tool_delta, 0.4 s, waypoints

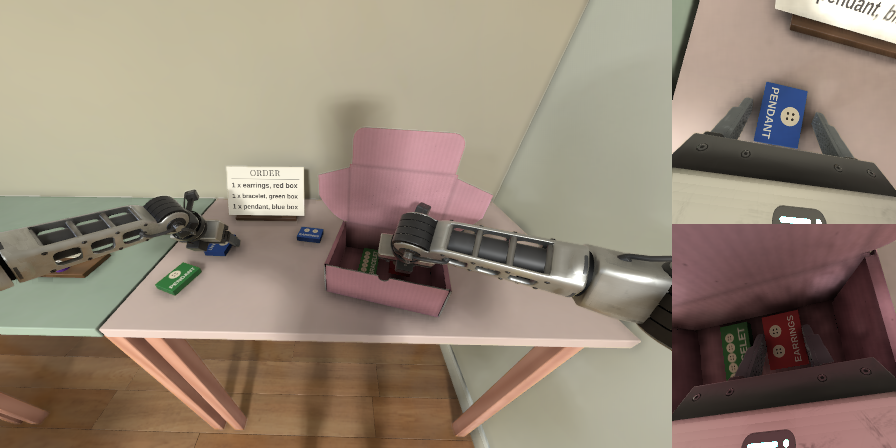R 162 402 402, 16 82 55, 96 0 -27, 49. L -332 421 491, 3 82 57, 100 0 -4, 84. Base. Head 14 36. Camera 1358, 0 59 81, 100 0 0

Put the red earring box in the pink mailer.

R491500513500500500497 L500500501500500501500 E499500
